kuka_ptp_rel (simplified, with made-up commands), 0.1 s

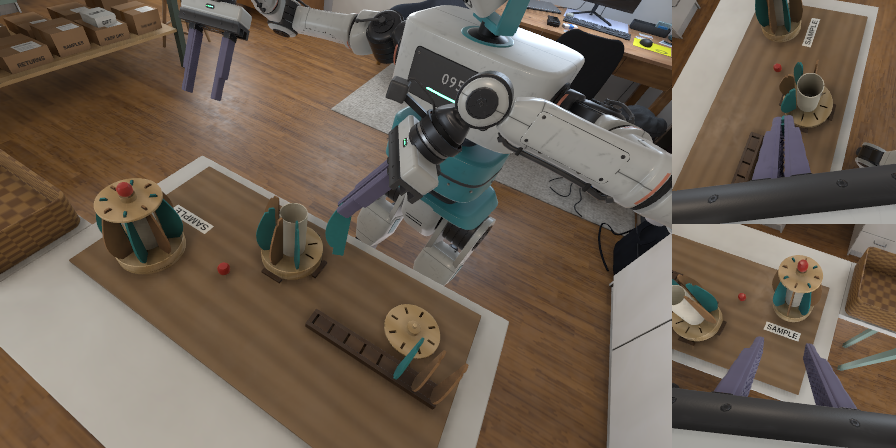R joints 50 76 -17 110 -88 90 3, 481 -375 282, 52 25 -81, 44 -90 0, 56. L joints 107 40 -87 116 -87 68 28, 464 35 251, 35 -41 -84, -78 -63 -1, 3. Torso joints 350. Base. Camera 792 270 656, -53 -41 -75, -70 70 11

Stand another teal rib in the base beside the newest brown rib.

R: PTP_REL {A1 -0.12, A2 0.09, A3 0.05, A4 -0.02, A5 0.06, A6 -0.10, A7 -0.07}
L: PTP_REL {A1 -1.46, A2 -2.37, A3 1.37, A4 -2.73, A5 3.38, A6 0.17, A7 -7.99}
L: GRIP(0.0)
